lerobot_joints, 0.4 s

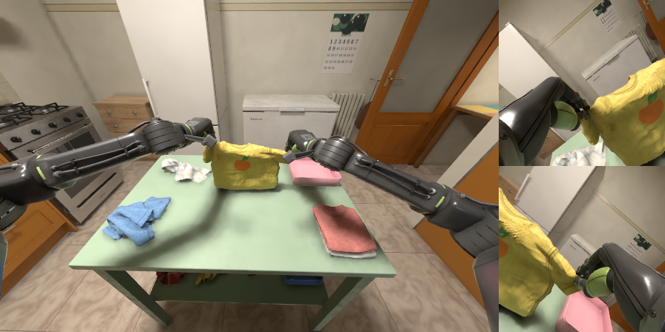R joints 79 44 -72 104 29 -53 58, 636 -129 997, 54 13 -83, 80 20 56, 0, tips 15 37 124, 21 51 126, 2 48 125, -13 47 122, -28 49 109. L joints 97 47 -88 104 38 -51 64, 632 148 1036, 54 -12 -83, -81 18 -55, 0, tips 14 -40 124, 22 -52 126, 2 -47 123, -13 -47 122, -28 -49 109. Torso joints 322. Base. Camera 111 2 1307, 81 2 -58, 2 -100 0
{"right_j1.pos": 79.5, "right_j2.pos": 43.7, "right_j3.pos": -72.2, "right_j4.pos": 103.7, "right_j5.pos": 29.5, "right_j6.pos": -53.4, "right_j7.pos": 58.1, "right_grip.pos": 0, "right_thumb_x.pos": 15.4, "right_thumb_y.pos": 37.3, "right_thumb_z.pos": 124.2, "right_index_x.pos": 21.3, "right_index_y.pos": 51.1, "right_index_z.pos": 125.9, "right_middle_x.pos": 2.1, "right_middle_y.pos": 47.9, "right_middle_z.pos": 125.1, "right_ring_x.pos": -12.9, "right_ring_y.pos": 47.3, "right_ring_z.pos": 121.7, "right_little_x.pos": -27.7, "right_little_y.pos": 48.9, "right_little_z.pos": 109.4, "left_j1.pos": 96.9, "left_j2.pos": 47.3, "left_j3.pos": -87.5, "left_j4.pos": 103.9, "left_j5.pos": 37.7, "left_j6.pos": -50.7, "left_j7.pos": 64.2, "left_grip.pos": 0, "left_thumb_x.pos": 14.4, "left_thumb_y.pos": -40.0, "left_thumb_z.pos": 123.7, "left_index_x.pos": 21.8, "left_index_y.pos": -52.1, "left_index_z.pos": 126.2, "left_middle_x.pos": 2.4, "left_middle_y.pos": -47.4, "left_middle_z.pos": 123.3, "left_ring_x.pos": -12.7, "left_ring_y.pos": -46.9, "left_ring_z.pos": 121.8, "left_little_x.pos": -27.9, "left_little_y.pos": -49.2, "left_little_z.pos": 109.1, "t1.pos": 322.4, "forward.pos": 0.0, "left.pos": 0.0, "turn_left.pos": 0.0}

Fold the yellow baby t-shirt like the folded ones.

{"right_j1.pos": 75.5, "right_j2.pos": 48.0, "right_j3.pos": -74.0, "right_j4.pos": 113.0, "right_j5.pos": 24.3, "right_j6.pos": -55.9, "right_j7.pos": 63.9, "right_grip.pos": 0, "right_thumb_x.pos": 20.6, "right_thumb_y.pos": 77.3, "right_thumb_z.pos": 101.0, "right_index_x.pos": 18.2, "right_index_y.pos": 25.5, "right_index_z.pos": 112.0, "right_middle_x.pos": 4.9, "right_middle_y.pos": 37.2, "right_middle_z.pos": 118.4, "right_ring_x.pos": -12.9, "right_ring_y.pos": 47.7, "right_ring_z.pos": 121.6, "right_little_x.pos": -27.6, "right_little_y.pos": 48.9, "right_little_z.pos": 109.4, "left_j1.pos": 93.7, "left_j2.pos": 51.8, "left_j3.pos": -88.5, "left_j4.pos": 113.9, "left_j5.pos": 33.0, "left_j6.pos": -53.1, "left_j7.pos": 68.9, "left_grip.pos": 0, "left_thumb_x.pos": 20.6, "left_thumb_y.pos": -78.5, "left_thumb_z.pos": 101.7, "left_index_x.pos": 18.2, "left_index_y.pos": -24.9, "left_index_z.pos": 112.2, "left_middle_x.pos": 4.7, "left_middle_y.pos": -39.6, "left_middle_z.pos": 118.7, "left_ring_x.pos": -12.7, "left_ring_y.pos": -46.9, "left_ring_z.pos": 121.8, "left_little_x.pos": -27.8, "left_little_y.pos": -49.2, "left_little_z.pos": 109.1, "t1.pos": 322.4, "forward.pos": 0.0, "left.pos": 0.0, "turn_left.pos": 0.0}
